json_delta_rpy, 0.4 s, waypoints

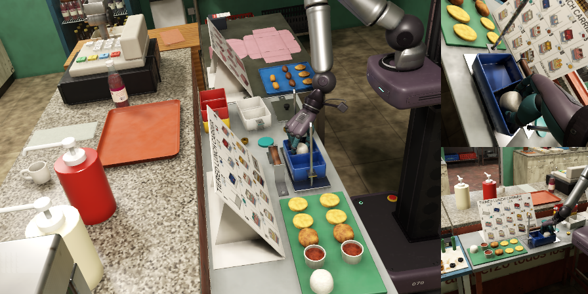R 438 136 48, 5 -7 -100, 82 57 0, 30, tips 14 16 124, 15 76 125, 6 45 63, -10 43 56, -22 41 51. Base. Camera 688 1254 872, 1 -83 -56, -99 7 -13

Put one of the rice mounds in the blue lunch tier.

{"arm": {"position": {"x": -0.1, "y": -0.1, "z": -9.9}, "rotation": {"roll": -0.1, "pitch": -0.1, "yaw": 0.5}, "grip": 0.16, "thumb": {"thumb_x": 1.9, "thumb_y": 14.4, "thumb_z": -2.0}, "index": {"index_x": 1.5, "index_y": -14.3, "index_z": -2.3}, "middle": {"middle_x": 0.0, "middle_y": 0.0, "middle_z": -0.1}, "ring": {"ring_x": -0.2, "ring_y": 0.3, "ring_z": -0.3}, "little": {"little_x": 0.7, "little_y": -1.0, "little_z": 0.7}}, "base": {"forward": 0.2, "left": -0.2, "turn_left": 0.0}}
